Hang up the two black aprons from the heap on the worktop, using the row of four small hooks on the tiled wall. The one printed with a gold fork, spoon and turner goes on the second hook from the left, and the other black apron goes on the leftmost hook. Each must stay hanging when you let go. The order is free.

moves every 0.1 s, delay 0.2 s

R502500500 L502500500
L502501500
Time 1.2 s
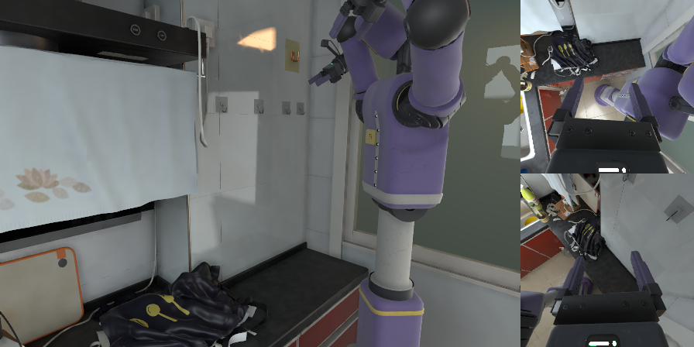C510 R550469548417556494482482597068e569436499 L550455442467568565587494549068e567464374

R502503500e498505500 L502503500e497505501
R501507500e497509500 L502507500e495509502
R501511500e497513500 L501511500e495513502
R501515500e498516500 L501514500e495517502
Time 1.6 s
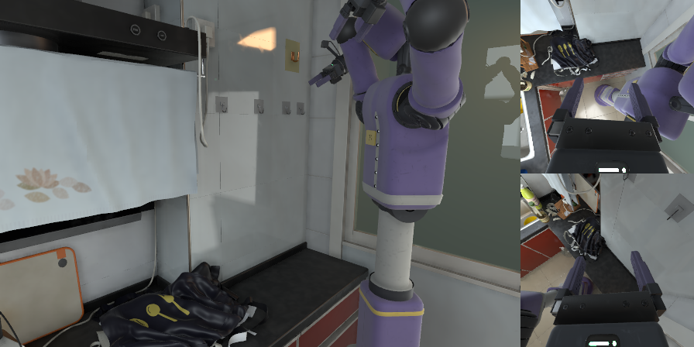C510 R550470548417556495482482597068e569436499 L550456442467568566587494549068e566465374

R502518500e498520500 L502518500e495520502
R502521500e497521501 L502521501e496522501
R502524500e497521501 L502524501e497524500
R502524500e497521501 L502524500e497524500
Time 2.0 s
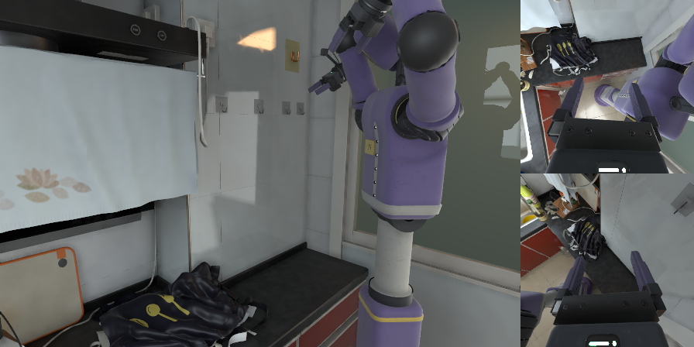C510 R550477548417556494482482597068e568443500 L550463442467568566587494549068e564472375

R502521500e497521500 L502521499e497522501
R502518500e498521500 L501519500e497520502
R502518500e498521500 L501519500e497520502
R501520500e498521500 L502519500e497521501
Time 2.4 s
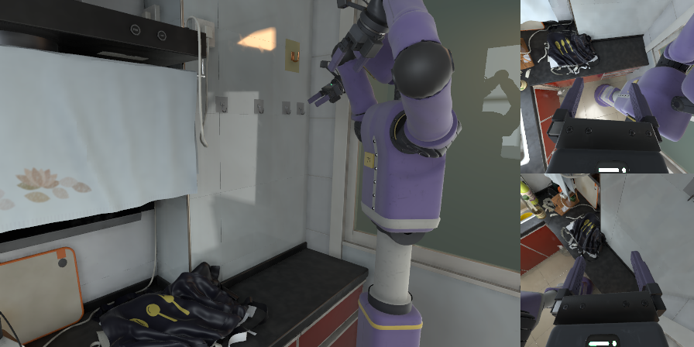C510 R550488548417556494482482597068e567452500 L550473442467568566587494549068e563482375

R501521500e498521500 L502520500e498521501
R502519500e498521500 L501519500e498521501
R502519500e498521500 L501519500e497521501
R502519500e498521500 L502519500e497521501
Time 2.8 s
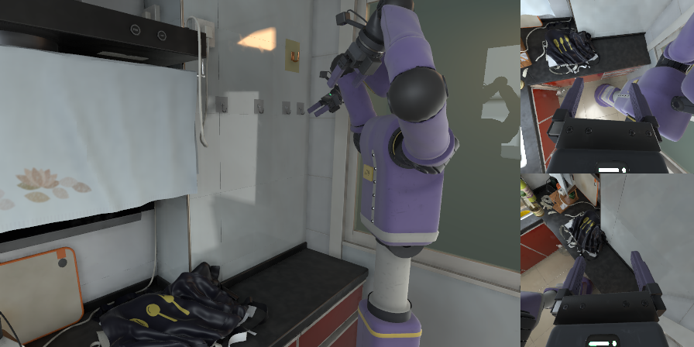C510 R550497547417556494482483597068e567461500 L550482442467568565587494549068e563491375

R501521500e498521500 L502521500e498522501
R501520500e498521500 L502521500e498521501
R502519500e498521500 L502519500e497520501
R502519500e498521500 L502518500e497520502
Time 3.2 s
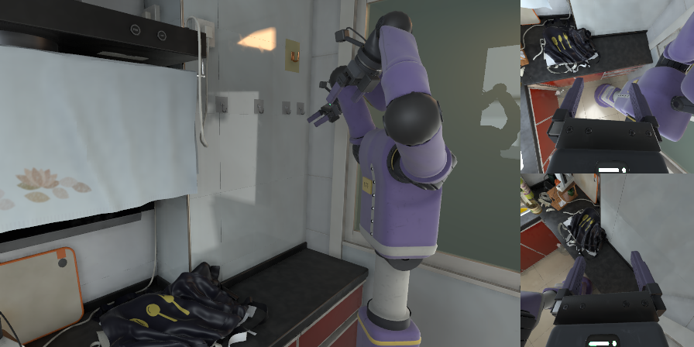C510 R550505548417556494482482597068e566470500 L550490442467568566587494549068e562501376

R501520500e498521500 L501520500e497521501
R501520500e498521500 L501520500e498521500
R502519500e498521500 L502519500e498520501
R502520500e498521500 L502520500e497521501
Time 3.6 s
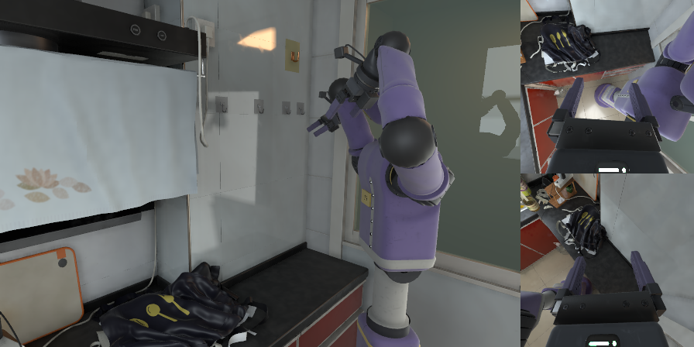C510 R550515548417556494482482597068e566479501 L550500442467568565587494549068e561510376

R501519500e498521500 L501520500e497521501
R501520500e498521500 L501520500e497521501
R502521500e498521500 L502520500e497521501
R502521500e498521500 L502521500e498521501
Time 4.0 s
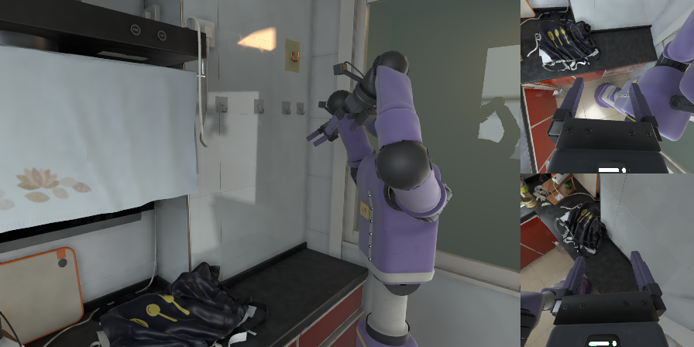C510 R550523548417556494482482597068e565488501 L549509442467568565587494549068e560519376

R501519500e497521500 L501520500e498521501
R501519500e497521500 L501519500e497521501
R501519500e498521500 L501518500e497520502
R502520500e498521500 L502520500e497521501
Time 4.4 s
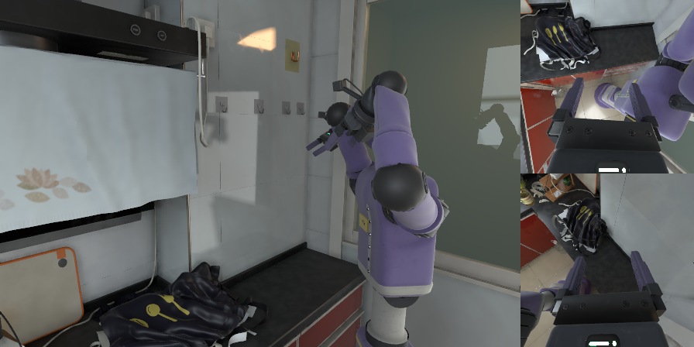C510 R550532548417556494482482597068e565498501 L550518442467568566587494549068e559528376

R502520500e497521500 L502520500e497521501
R502520500e497521500 L502520500e497521501
R501519500e497521500 L502520500e497521501
R501519500e497521500 L501519500e496520502
